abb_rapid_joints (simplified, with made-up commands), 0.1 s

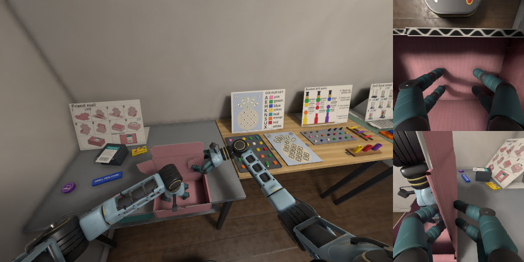R joints 23 21 -19 79 95 -78 10, 499 -58 925, 2 94 -34, 100 -2 0, 9, tips 19 -26 129, 19 -1 127, -19 1 128, -19 -23 130. L joints 39 21 -69 96 36 -89 -26, 422 41 800, 14 0 -99, 1 100 0, 51, tips 18 33 131, 19 -34 131, -19 -34 131, -19 34 131. Torso joints 736. Base. Camera 134 -13 1445, 75 -11 -65, -15 -99 0
T_ROB_R: MoveAbsJ [23.0,21.0,-19.5,79.3,94.5,-77.9,10.2], v10, fine, tool0;
T_ROB_R: g_MoveTo 8.8;
T_ROB_R: Set_thumb [18.6,-26.3,128.7];
T_ROB_R: Set_index [18.6,-1.2,126.9];
T_ROB_R: Set_middle [-18.6,0.6,127.6];
T_ROB_R: Set_ring [-18.6,-22.6,129.8];
T_ROB_L: MoveAbsJ [38.7,20.8,-68.5,96.2,36.0,-89.4,-26.0], v10, fine, tool0;
T_ROB_L: g_MoveTo 51.2;
T_ROB_L: Set_thumb [18.5,33.1,130.9];
T_ROB_L: Set_index [18.6,-34.3,130.8];
T_ROB_L: Set_middle [-18.6,-33.5,130.8];
T_ROB_L: Set_ring [-18.6,33.8,131.1];
Set_torso [736.2];
Set_base [0.0,0.0,0.0];

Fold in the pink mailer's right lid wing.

T_ROB_R: MoveAbsJ [22.5,23.0,-17.9,79.2,96.0,-79.7,9.3], v80, fine, tool0;
T_ROB_R: g_MoveTo 40.3;
T_ROB_R: Set_thumb [18.6,-41.5,130.2];
T_ROB_R: Set_index [18.6,28.4,129.4];
T_ROB_R: Set_middle [-18.6,28.7,129.6];
T_ROB_R: Set_ring [-18.6,-37.2,130.9];
T_ROB_L: MoveAbsJ [37.7,21.2,-69.4,95.3,34.7,-87.3,-25.9], v60, fine, tool0;
T_ROB_L: g_MoveTo 48.2;
T_ROB_L: Set_thumb [19.4,34.2,132.6];
T_ROB_L: Set_index [18.6,-30.4,131.7];
T_ROB_L: Set_middle [-18.6,-33.5,130.7];
T_ROB_L: Set_ring [-18.6,33.5,131.1];
Set_torso [735.0];
